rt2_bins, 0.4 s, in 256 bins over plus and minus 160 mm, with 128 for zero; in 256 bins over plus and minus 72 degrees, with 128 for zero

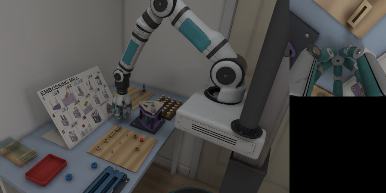R 555 28 42, 0 0 -100, 99 -13 0, 20, tips 0 -18 146, 17 -6 147, 11 15 146, -10 15 147, -17 -6 146. Base. Camera -65 792 686, 47 -75 -46, -83 -55 5

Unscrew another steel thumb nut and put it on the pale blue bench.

0 129 128 111 128 128 122 246 128 124 131 135 126 133 132 133 132 123 133 132 122 126 132 128 128 128
